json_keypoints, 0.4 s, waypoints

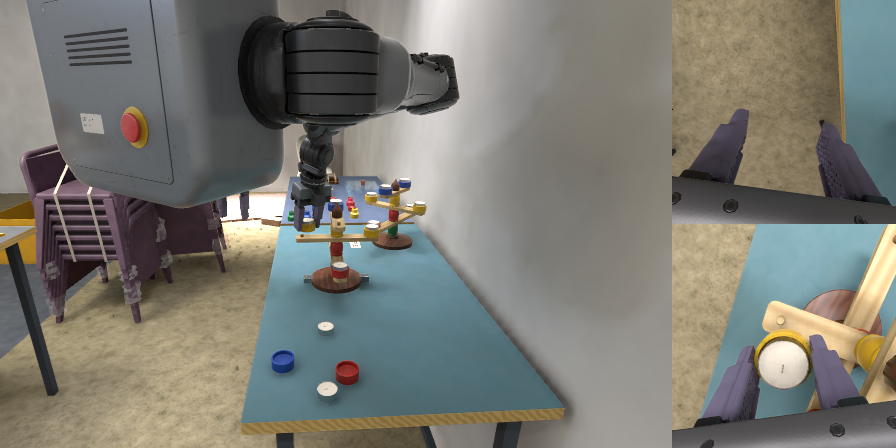R 450 90 992, 10 23 -97, 91 -42 -1, 46. L 420 338 984, 0 0 -100, 25 -97 0, 62. Base. Camera -364 -499 1336, 81 49 -33, 52 -85 1
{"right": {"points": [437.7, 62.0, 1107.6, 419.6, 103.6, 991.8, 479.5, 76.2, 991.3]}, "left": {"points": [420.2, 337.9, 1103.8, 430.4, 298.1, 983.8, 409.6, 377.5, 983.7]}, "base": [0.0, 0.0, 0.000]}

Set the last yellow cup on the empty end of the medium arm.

{"right": {"points": [448.0, 83.8, 1091.4, 437.1, 122.4, 975.6, 482.7, 102.1, 975.3]}, "left": {"points": [420.3, 337.8, 1104.2, 430.2, 297.8, 984.2, 409.7, 377.4, 984.1]}, "base": [0.1, -0.1, 0.000]}
